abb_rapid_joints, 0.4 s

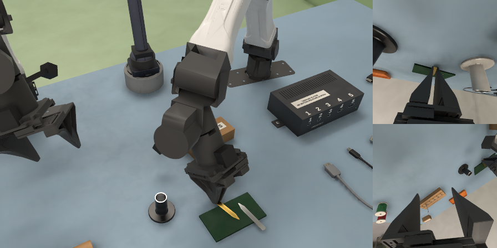R joints 7 -20 123 53 81 23, 294 -225 121, 38 21 -90, 18 94 30, 75. L joints 45 31 91 44 121 64, 408 32 14, 51 22 -83, -40 92 0, 8. Camera 782 -158 594, -69 24 -69, 33 95 1
T_ROB_R: MoveAbsJ [7.5,-20.4,123.3,52.7,80.8,23.2], vmax, fine, tool0;
T_ROB_R: g_MoveTo 75.0;
T_ROB_L: MoveAbsJ [44.6,31.4,90.5,44.3,120.9,64.3], vmax, fine, tool0;
T_ROB_L: g_MoveTo 7.9;

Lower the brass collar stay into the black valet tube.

T_ROB_L: MoveAbsJ [44.2,30.8,85.0,51.1,119.4,64.5], vmax, fine, tool0;
T_ROB_L: g_MoveTo 3.2;
